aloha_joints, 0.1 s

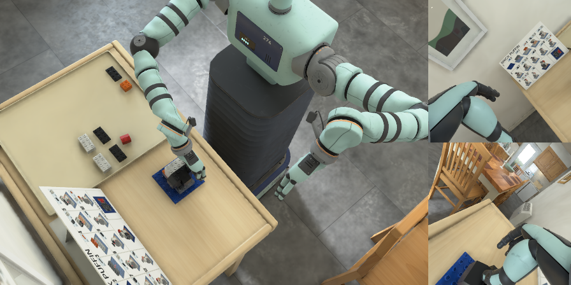R joints 74 19 -69 78 99 -62 -2, 447 121 953, 0 0 -100, 6 100 0, 28, tips 11 11 104, 13 67 105, 6 37 62. L joints 21 112 14 108 132 -93 56, 396 395 1289, 0 0 -100, -100 0 0, 81, tips 13 10 103, 18 -89 104, 3 -90 105. Torso joints 309. Base. Camera 876 514 2324, -36 -28 -89, -72 69 7
[0.361, 1.946, 0.244, 1.886, 2.302, -1.620, 0.979, 1.00, 0.013, 0.010, 0.103, 0.018, -0.089, 0.104, 0.003, -0.090, 0.105, 1.287, 0.323, -1.198, 1.359, 1.732, -1.089, -0.037, 0.35, 0.011, 0.011, 0.104, 0.013, 0.067, 0.105, 0.006, 0.037, 0.062, 0.309, 0.000, 0.000, 0.000]

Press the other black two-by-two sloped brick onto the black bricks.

[0.351, 1.965, 0.238, 1.880, 2.306, -1.596, 0.964, 1.00, 0.013, 0.010, 0.103, 0.018, -0.089, 0.104, 0.003, -0.090, 0.105, 1.278, 0.324, -1.195, 1.354, 1.732, -1.083, -0.051, 0.36, 0.013, 0.010, 0.104, 0.013, 0.067, 0.105, 0.006, 0.037, 0.062, 0.309, 0.000, 0.000, 0.000]
